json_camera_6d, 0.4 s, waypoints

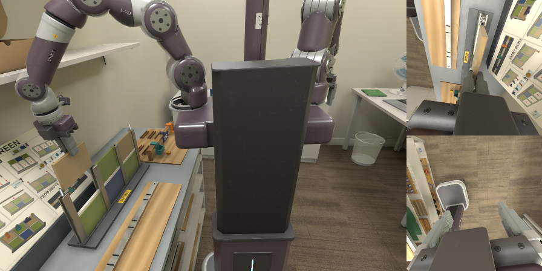R 502 -145 969, 5 88 47, 100 -4 -4, 94. L -421 48 701, 8 79 61, -98 -3 17, 8. Base. Camera 683, -5 -88 -47
{"right": {"position": [0.502, -0.145, 0.969], "rotation": [0.016, -0.467, 0.884, 0.999, -0.038, -0.038], "gripper": 0.094}, "left": {"position": [-0.421, 0.048, 0.701], "rotation": [-0.156, 0.614, -0.774, -0.984, -0.032, 0.173], "gripper": 0.008}, "base": [0.000, 0.000, 0.000]}

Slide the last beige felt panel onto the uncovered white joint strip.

{"right": {"position": [0.503, -0.145, 0.970], "rotation": [0.016, -0.467, 0.884, 0.999, -0.038, -0.038], "gripper": 0.094}, "left": {"position": [-0.420, 0.095, 0.722], "rotation": [-0.156, 0.613, -0.775, -0.984, -0.033, 0.172], "gripper": 0.007}, "base": [0.000, 0.000, 0.000]}
